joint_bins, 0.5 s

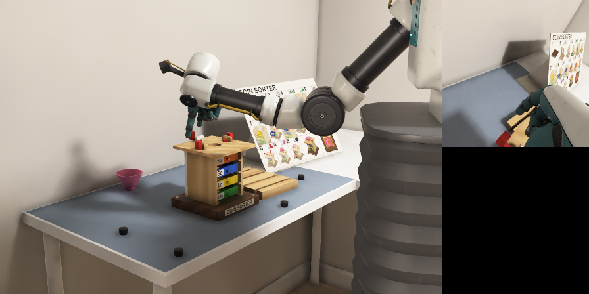R joints 34 6 69 -39 -89 93, 567 -405 208, 26 -13 -96, -10 -99 11, 52, tips 15 1 125, 15 92 125, 7 44 74, -10 40 66, -21 39 60. Torso joints 443. Base. Camera 209 998 516, 19 -95 -24, -98 -20 -1

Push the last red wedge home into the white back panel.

116 131 148 135 142 93 137 128 128 128 128 128 128 128 128 128 128 128 128 128 128 128 128 128 128 128
